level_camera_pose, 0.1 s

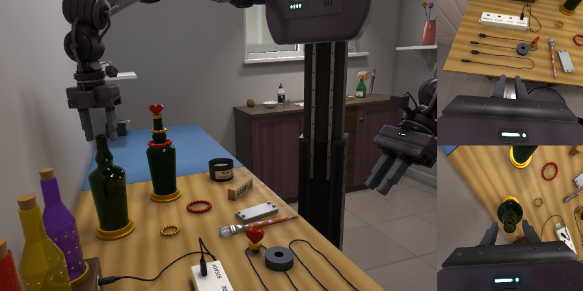R -294 172 755, 1 100 5, 98 0 -18, 52. L 301 265 589, -61 77 -20, -31 0 95, 20. Base. Camera 429, -2 27 96, 100 6 0
R426543439501600505598500482052 L575566397439577480469500595020 B500500500

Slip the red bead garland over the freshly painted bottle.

R428535439501600502600499491027
